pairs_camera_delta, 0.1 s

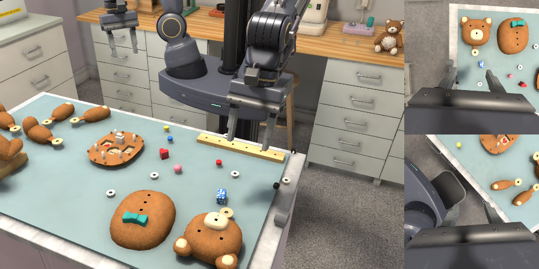R -251 -271 1145, 11 91 40, -88 27 -39, 58. L 98 11 746, -14 94 31, -90 -25 37, 67. Base. Camera 625, 0 -83 -56

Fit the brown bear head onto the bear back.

R: position x=-27 y=-2 z=+36 rotation rx=-2.1 ry=-9.6 rz=-8.1 | L: position x=-29 y=+51 z=-21 rotation rx=-5.0 ry=-2.4 rz=+0.9 | base forward=+0 left=+0 turn_left=+0.0
